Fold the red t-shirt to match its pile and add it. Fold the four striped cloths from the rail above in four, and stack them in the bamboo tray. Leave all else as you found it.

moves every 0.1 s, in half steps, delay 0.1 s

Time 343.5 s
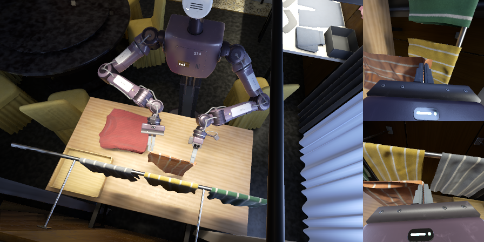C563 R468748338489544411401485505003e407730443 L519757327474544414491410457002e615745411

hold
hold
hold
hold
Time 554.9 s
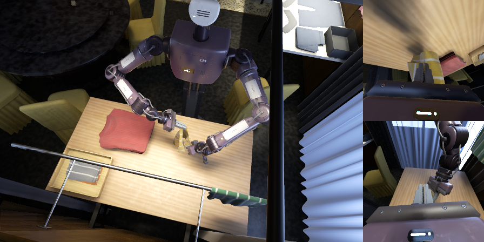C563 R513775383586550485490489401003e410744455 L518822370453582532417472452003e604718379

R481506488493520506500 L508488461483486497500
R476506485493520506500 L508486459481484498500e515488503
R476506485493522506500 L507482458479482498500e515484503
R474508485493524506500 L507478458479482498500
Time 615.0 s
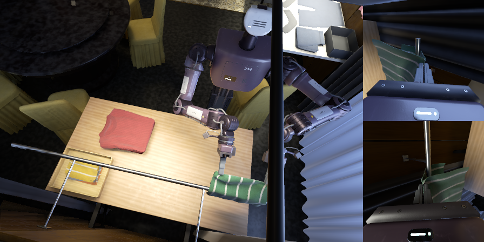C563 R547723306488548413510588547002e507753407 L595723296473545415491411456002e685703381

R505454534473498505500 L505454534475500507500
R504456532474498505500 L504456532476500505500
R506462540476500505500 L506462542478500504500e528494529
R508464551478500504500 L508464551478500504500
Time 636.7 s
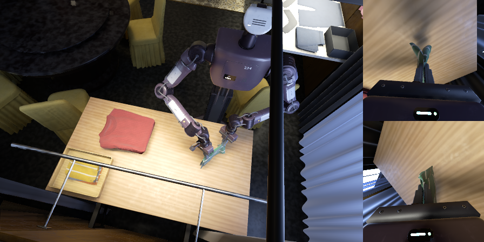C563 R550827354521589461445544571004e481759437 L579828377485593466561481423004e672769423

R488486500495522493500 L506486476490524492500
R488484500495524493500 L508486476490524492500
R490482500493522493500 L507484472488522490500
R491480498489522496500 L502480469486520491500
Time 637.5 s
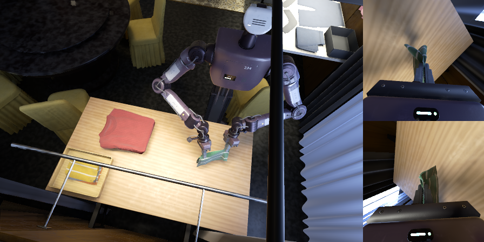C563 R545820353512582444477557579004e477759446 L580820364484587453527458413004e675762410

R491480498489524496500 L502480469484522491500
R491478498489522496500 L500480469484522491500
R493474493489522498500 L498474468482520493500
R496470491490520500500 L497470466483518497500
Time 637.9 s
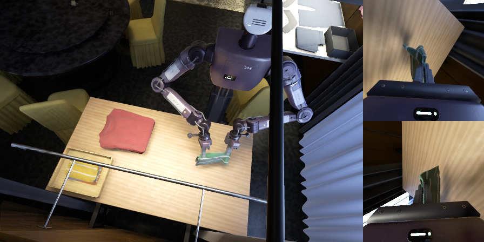C563 R543815352503577437492563577004e476758448 L580815356482582446509446416004e677755401

R498468492490520500500 L497470466481518498500e509456462
R497468493490520500500 L495468466481518498500e507456462
R497468493488520500500 L495468464481516498500
R495468493488520500500 L495468466481516498500
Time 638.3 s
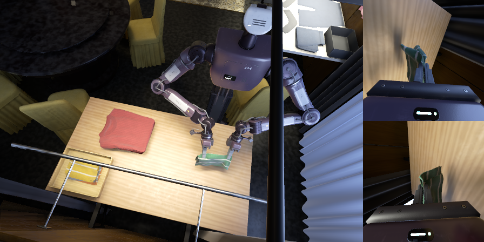C563 R542808350493572431504569572004e476757444 L579809348475574438497435424004e679746392

R495468493490520500500 L496468468481518498500
R497470494490518500500 L494468471484518499500
R500482498494512501500 L497480482490510500500
R500494500498504500500
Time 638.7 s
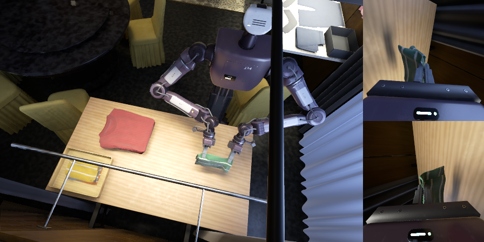C563 R541802348483567428513574566004e475752434 L578802340468566432487426434004e681738388

hold
R499498504
hold
hold
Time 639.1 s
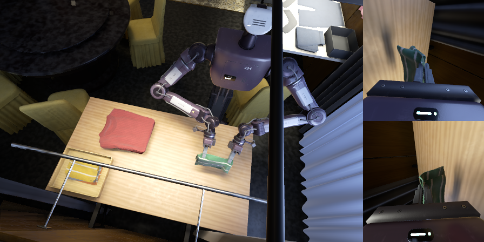C563 R541802348483567428514574565004e475751432 L578802340468566432487426435004e681738388

hold
hold
hold
hold
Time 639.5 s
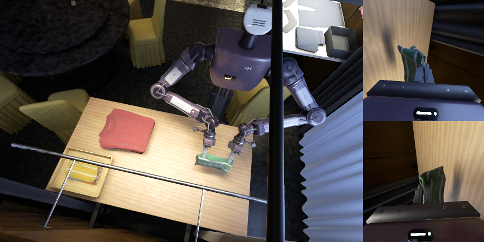C563 R541802348483567428514574565004e475751432 L578802340468566432487426435004e681738388

hold
hold
hold
B500498500
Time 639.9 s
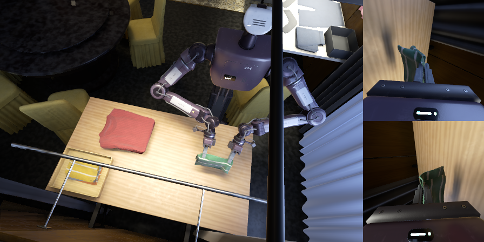C563 R541802348483567428514574565004e475751432 L578802340468566432487426435004e681738388

B500495500
B501490500
L498498502500500498500 B501485500
B501479500
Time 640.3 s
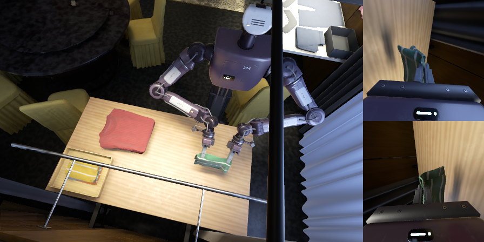C563 R539802348483567428513574565004e473751432 L576802341468566432487426435004e679738388

B501475500
B502471500
B502467499
B502463499
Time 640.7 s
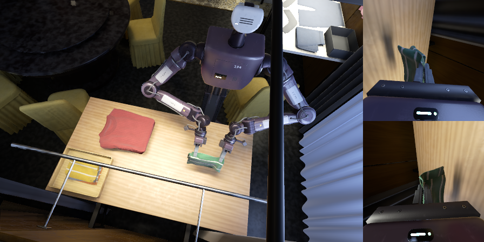C563 R526802350483567428514574565004e462751434 L563802342468566432486426435004e668738390

L498500502 B502459500
B503455500
B503451500
B503448500
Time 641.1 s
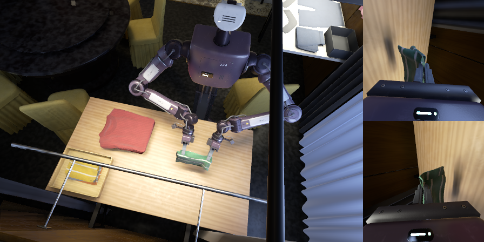C563 R508802352483567428514574565004e444751437 L544802345468566432486426435004e650738392

B503445499
B503443499
B503441500
B504438500
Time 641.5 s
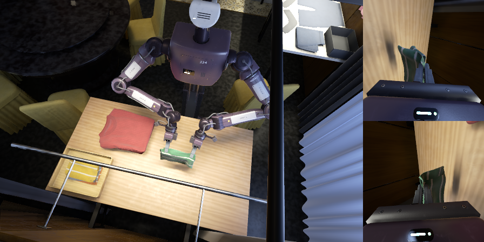C563 R482802356483567428514574565004e420751440 L519802348468566432486426435004e626738395

B504437500
B504436499
B503434499
B503434500
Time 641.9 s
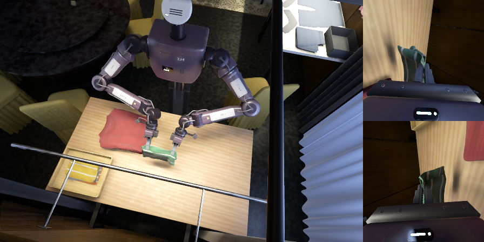C563 R454802360482567428514574565004e392751444 L490802352468566432486426435004e597738399

B504434500
B504434499
B504433499
B504434500
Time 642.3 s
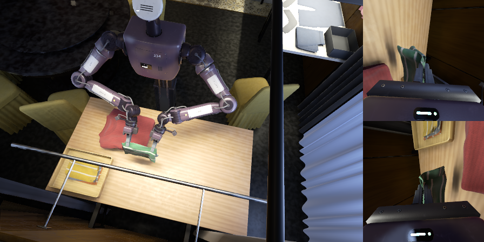C563 R424802364482567428514574565004e362751449 L461802357468566432486426435004e568738403

B504436500
B503438500
B503440499
B503442499
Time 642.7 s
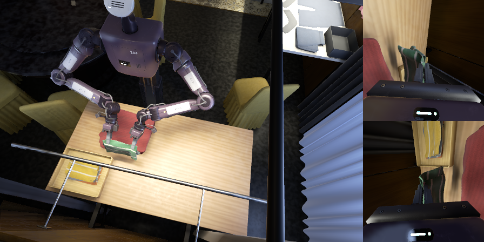C563 R395802368482567428514574565004e333751453 L432802361468566432486426435004e539738407

B503444500
B503446500
B503449500
B503453500
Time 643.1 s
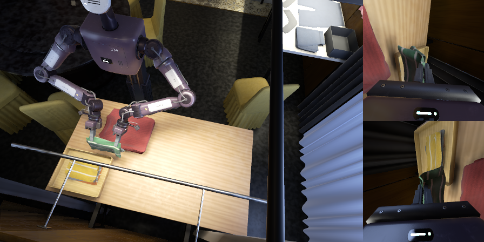C563 R370802372482567428514574565004e308751457 L407802364468566432486426435004e514738411

B503457500
B502461499
B502465499
B502469500
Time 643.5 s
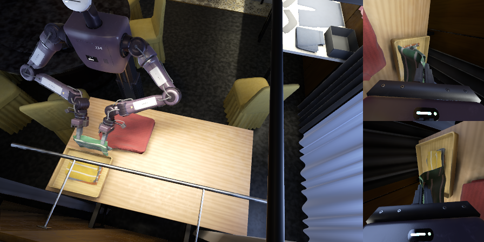C563 R351802375482567428514574565004e288751460 L388802367468566432485426435004e494738413

B502473500
B501478500
B501483500
B501487500
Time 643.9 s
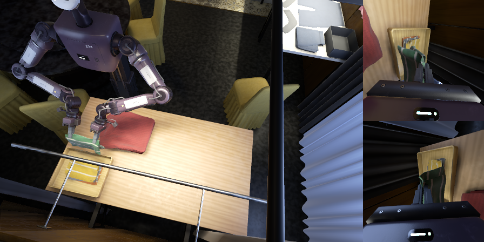C563 R340802377482567428514574565004e276751461 L377802369468566432485426435004e482738415

B500492500
B500497500
hold
hold
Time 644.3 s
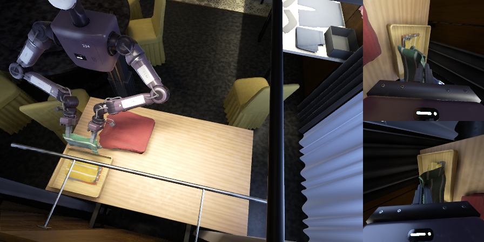C563 R337802377482567428514574565004e272751462 L374802369467566432485426435004e478738416

hold
hold
hold
R493504477 L493504477
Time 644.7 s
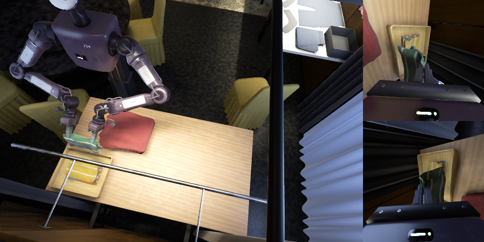C563 R338802377482567428514574565004e272751462 L374802369467566432486426435004e478738416

R490508451498500500500 L488508451498500500500
R488510443498500500500 L488510441
R486510442 L488510441498500500500
R486510444498498500500 L488508443496498501500
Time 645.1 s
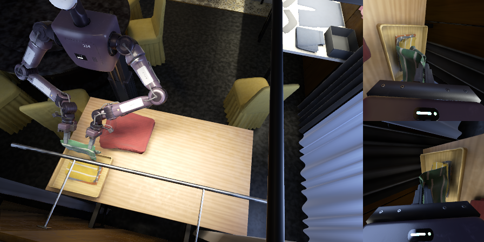C563 R335804366482566427514575565004e276756463 L372804358467565432486425435004e474739414

R487508446496498501500 L487506446
R487508446 L487506446496500501500
R488508443496500499500 L489510445e467500480
R489516445 L489516445498500500500
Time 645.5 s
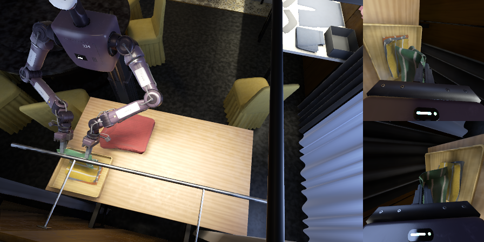C563 R332807353482565426513576563004e281759461 L369807345467563430487423437004e469741411

R487522447 L489522445498500500500
R487524447496500501500 L489526447498500500500
R489524447 L490524449496500501500
R490524449 L490524449
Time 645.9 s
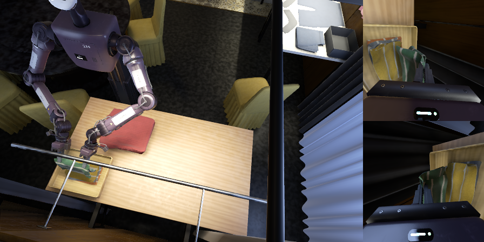C563 R329812340482563425513577562004e287760455 L366812332467562429487423438004e461742408

R488524449496498501500 L490526449498500500500
R488524449 L490526449496500501500
R488522451498500500500 L490522453
R494512473 L494512473
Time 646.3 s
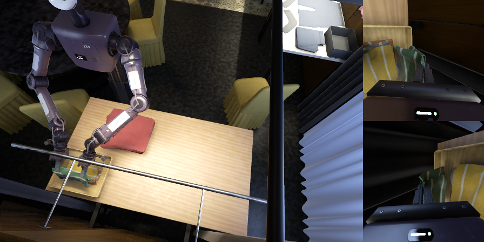C563 R327818328482562424513578561004e294760448 L363818320467561428487421440004e451745406

R499500494
R499496504
hold
hold
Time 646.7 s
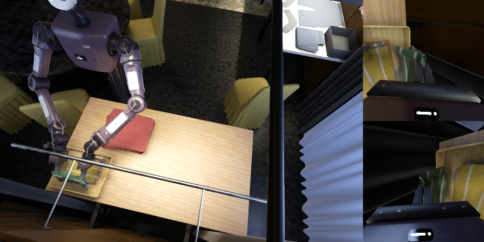C563 R326819325482562423513579561004e297759446 L363819317467561428487421440004e447745405

hold
L500500500
R498498500
hold
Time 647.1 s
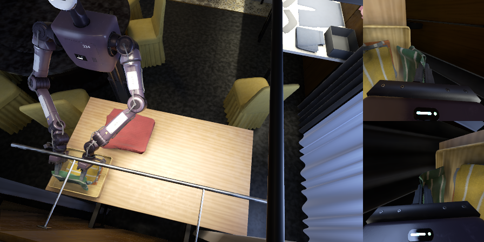C563 R326820325482562424513579561004e297759446 L363820317467561428487421440004e447745405

R500496502
hold
hold
hold
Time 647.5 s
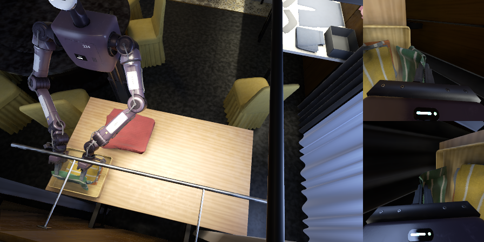C563 R326819325482562423513579561004e297759445 L363819317467561428487421440004e447745405

L500498502
hold
hold
hold
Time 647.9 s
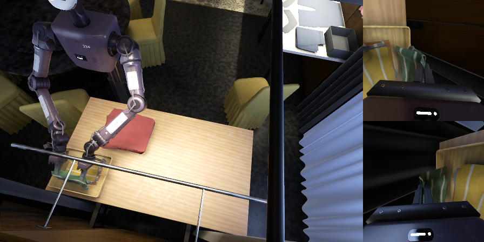C563 R326819325482562424513579561004e297759445 L363819317467561428487421440004e447745405

hold
hold
R498512502 L500512500
R496526501 L498526498
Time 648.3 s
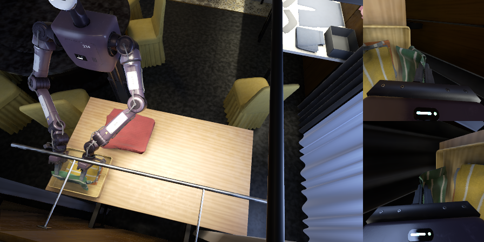C563 R326820325482562423513579560004e297759445 L363820317467561428488421440004e447745405

R496532499 L498532498
R498532498 L498532500
R498528502 L501528504502500498500
R502522508502500500500 L503522505
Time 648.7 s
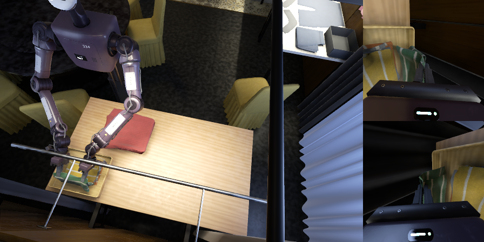C563 R325827324482562423513579561004e301760444 L362827316467561428487421439004e442748406

R502522510504500499500 L502522508504500499500
R500522512506500499500 L502522512506500499500
R502518520508500498500 L504516520508498498500
R504514528510500498500 L506514527509498496500e498496498
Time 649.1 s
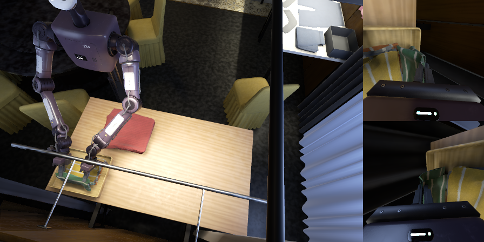C563 R326833326483565426513576563004e304760444 L362833318468564430486424436004e439750407

R504510532510500498500 L508510531509498496500
R507510533510500498500 L508510531509498496500
R507512533512500498500 L509514535511498496500
R505516536514500497500 L507514535511498496500
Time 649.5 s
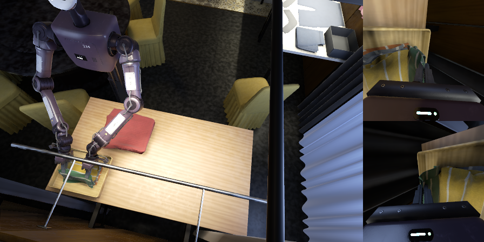C563 R327836332484571431514571569004e302762447 L364836325471570435485430431004e441750407

R507516535514500497500 L507516535513500495500
R507516535514502497500 L509518535513500495500
R507516533514502497500 L507516533513498495500
R506518531514500497500 L507518533515498495500
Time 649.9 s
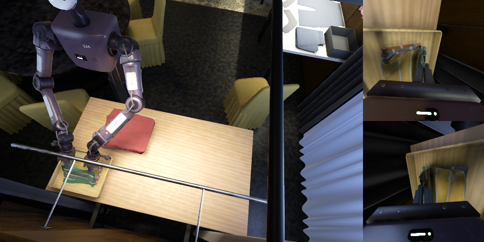C563 R329840340485578439516562576004e301763450 L366840332474577442484437424004e443750408

R505518534516500497500 L506518531515498495500
R506518531515500495500 L506518531515498495500
R506516529514500497500 L506518529513500495500
R506518527514500497500 L506516527513500495500
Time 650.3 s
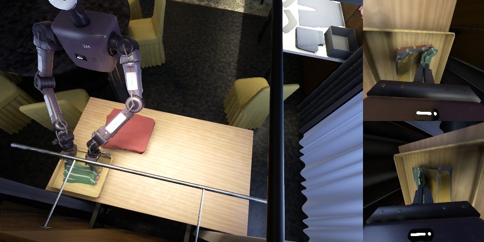C563 R330844346487585449518553583004e301765451 L367844338477584451482447417004e443751409

R505518525514500497500 L508516527513498495500
R505516525514500497500 L505516525511498496500
R503506516 L503508516507500496500
R500500508 L501500506
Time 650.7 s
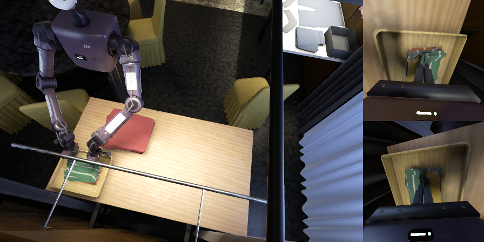C563 R331848351489590457519544588004e303766452 L368848344481589459482455412004e441753410

hold
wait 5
R500496502
hold
R500498502
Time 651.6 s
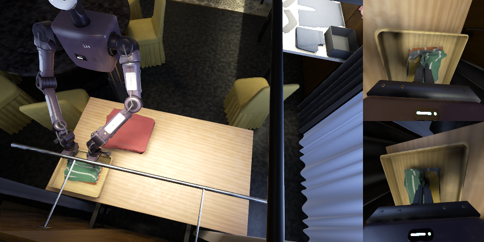C563 R331848352489590457519544588004e303766452 L368848344481589459481456412004e441753410

hold
R500498502500500500506 L502496502500500500505
R500496502
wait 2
R500498502500500500497
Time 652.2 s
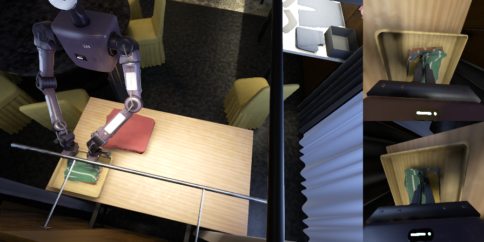C563 R331848351489590457519544588009e303766452 L368848343481589459481456412007e441752410

hold
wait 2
R501498504500500500505
hold
R498498502
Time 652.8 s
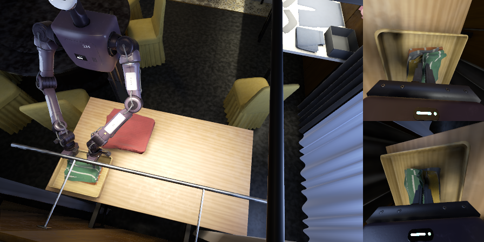C563 R331848352489590457519544588004e303766452 L368848343481589459481456412007e441752410

hold
hold
hold
R501496504500500500509 L501496504500500500509
